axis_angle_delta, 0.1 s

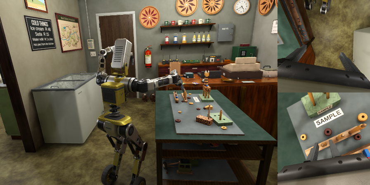R 599 -395 92, 10 -49 -87, -98 -20 0, 35. L 448 191 368, 0 0 -100, 0 100 0, 110. Base. Camera -1117 -907 635, 81 50 -30, 52 -86 -5

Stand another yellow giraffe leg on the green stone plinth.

right position: 0.0 0.0 -0.2; rotation: 0.71 0.34 0.62 0.1
left position: 0.0 0.0 0.0
base: 0.0 0.0 0.0
